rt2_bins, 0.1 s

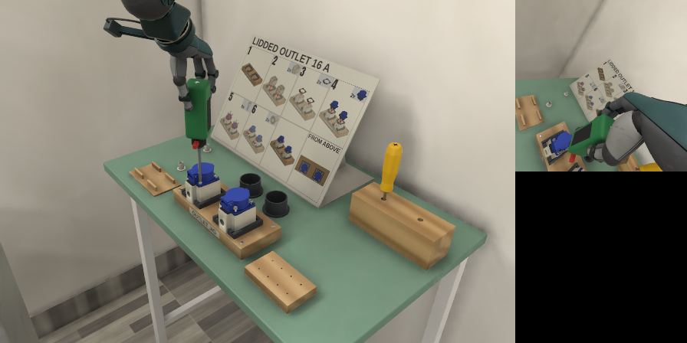R 378 -418 270, 0 -1 -100, 59 -81 1, 37, tips 12 20 124, 24 69 125, 7 75 125. Base. Camera -371 -174 608, 75 -38 -54, -44 -90 1

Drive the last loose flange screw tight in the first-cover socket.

0 128 128 129 128 128 128 197 128 128 128 128 128 128 128 128 128 128 128 128
